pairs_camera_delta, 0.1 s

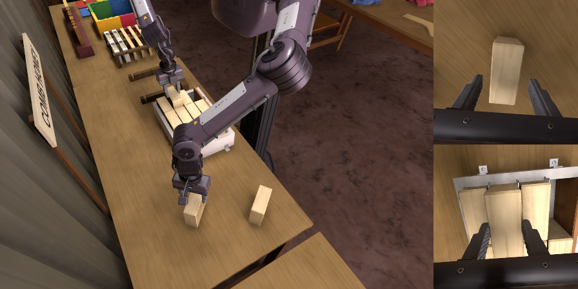R -201 -238 1142, -1 62 79, 88 -38 30, 45. L -79 176 846, -1 63 78, -97 -20 15, 65. Base. Camera 908, 1 -62 -78

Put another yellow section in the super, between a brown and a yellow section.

R: position x=+0 y=+13 z=+17 rotation rx=-0.2 ry=+0.0 rz=+0.0 grip=-10 | L: position x=+0 y=+7 z=+10 rotation rx=+0.1 ry=+0.6 rz=+0.8 | base forward=+0 left=+0 turn_left=+0.0
